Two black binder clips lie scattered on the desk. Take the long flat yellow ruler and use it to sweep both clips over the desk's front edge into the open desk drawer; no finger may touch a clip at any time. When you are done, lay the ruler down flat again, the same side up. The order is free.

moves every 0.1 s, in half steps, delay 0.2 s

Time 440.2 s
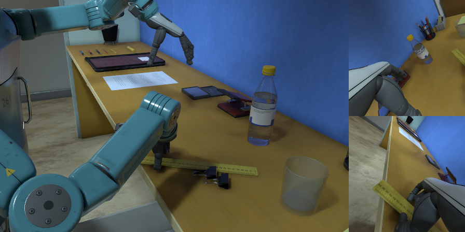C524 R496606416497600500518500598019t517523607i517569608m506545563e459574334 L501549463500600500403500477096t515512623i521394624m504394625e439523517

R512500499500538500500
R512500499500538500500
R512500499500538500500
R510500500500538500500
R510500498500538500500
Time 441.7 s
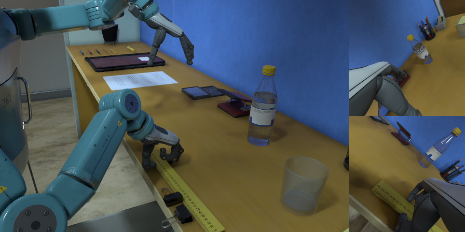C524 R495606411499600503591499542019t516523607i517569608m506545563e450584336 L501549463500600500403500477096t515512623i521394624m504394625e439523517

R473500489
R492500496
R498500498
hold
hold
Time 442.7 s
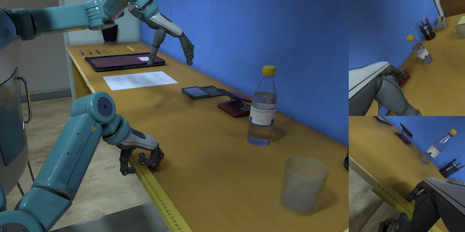C524 R485606406499600502591500542019t517523607i517569608m506545563e443586329 L501549463500600500403500477096t515512623i521394624m504394625e439523517

hold
R504500502
R522496507498500500500e518490509
R545494512496500498500
R563496515496500498500
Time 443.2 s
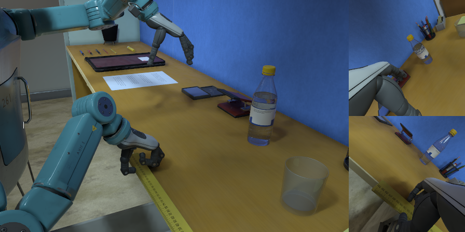C524 R485606406499600502591500542019t517523607i517569608m506545563e444585329 L501549463500600500403500477096t515512623i521394624m504394625e439523517

R569502517
R557506514
R538508508
R518506503
R506502502
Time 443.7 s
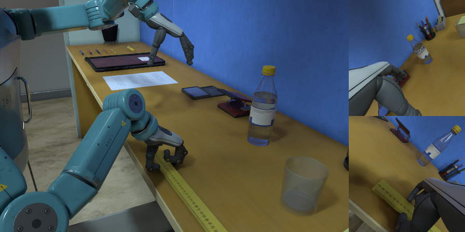C524 R501606410500600500591500542019t517523607i517569608m506545563e451582336 L501549463500600500403500477096t515512623i521394624m504394625e439523517

hold
hold
Rt500509497i501491497
Rt500503499i500497499
Rt500499500i500501500
Rt500498500
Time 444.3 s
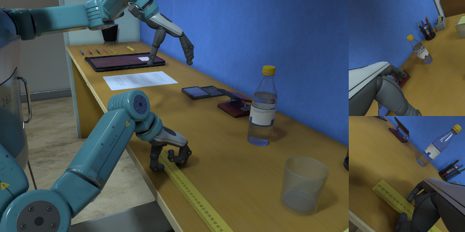C524 R502607410500600500591500542019t517523607i517569608m506545563e452582336 L501549463500600500403500477096t515512623i521394624m504394625e439523517

Rt500497500i500502500
Rt499495500i499506500m500499503
Ri499506500m500498506
Rm500498507
Rt500499500m500499507
Rm500500505
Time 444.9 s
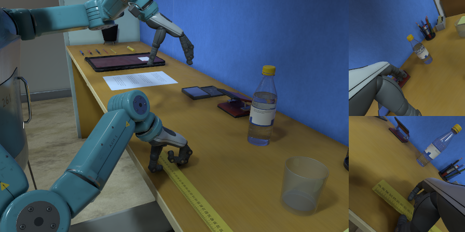C524 R502607410500600500591500542026t516518607i516575608m506544566e452582336 L501549463500600500403500477096t515512623i521394624m504394625e439523517

R500498500m500500504
R500482500
R498462500t500498501i500502500
R494448500t499492508i499508508
R490444500t499490511i499510511
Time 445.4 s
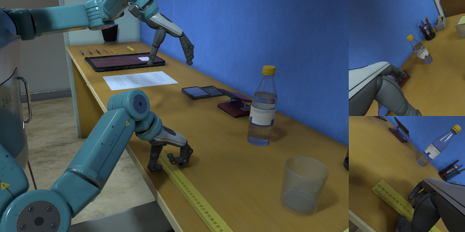C524 R502605410500600500591500542027t516517607i516576608m506543574e452582336 L501549463500600500403500477096t515512623i521394624m504394625e439523517

R482442501
R472442501
R470446499
R474456499
R486474501
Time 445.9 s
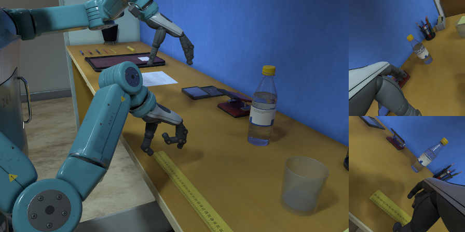C524 R498590410500600500591500542043t515507618i515587619m506543574e457578339 L501549463500600500403500477096t515512623i521394624m504394625e439523517

hold
hold
hold
hold
hold
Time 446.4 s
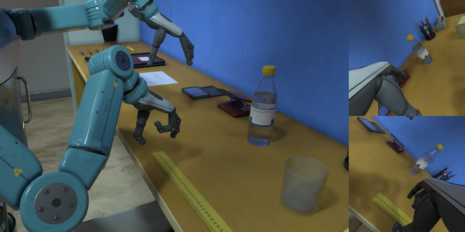C524 R495584410500600500591500542043t515507618i515587619m506543574e459577340 L501549463500600500403500477096t515512623i521394624m504394625e439523517

hold
hold
hold
hold
hold
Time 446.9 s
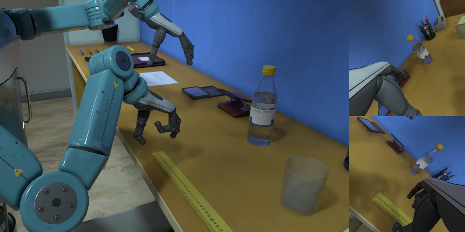C524 R495584410500600500591500542043t515507618i515587619m506543574e459577340 L501549463500600500403500477096t515512623i521394624m504394625e439523517

done
